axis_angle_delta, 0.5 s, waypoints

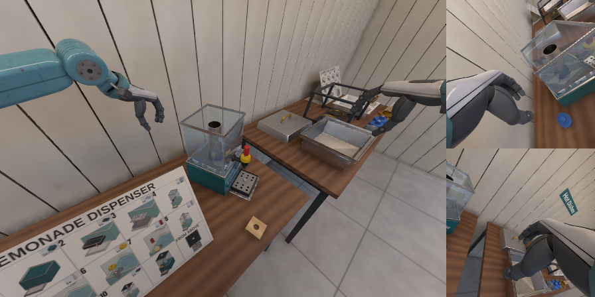R 556 -338 403, 30 8 -95, 92 25 31, 71, tips 16 4 125, 22 90 126, 4 89 125. L 564 291 345, 0 0 -100, -97 25 0, 39, tips 15 -20 125, 21 -74 125, 4 -74 126. Base. Head 6 40. Camera 156 10 603, 76 9 -65, 11 -99 0

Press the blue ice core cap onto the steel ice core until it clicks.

right position: 0.1 0.0 -0.1; gripper: 7.1; thumb: 0.0 0.0 0.0; index: 0.0 0.0 0.0; middle: 0.0 0.0 0.0
left position: 0.1 -0.4 -6.5; rotation: 0.45 0.89 -0.03 0.1; gripper: 4.0; thumb: 0.0 0.0 0.0; index: 0.0 0.0 0.1; middle: 0.0 0.0 0.0
base: 0.0 0.0 0.0
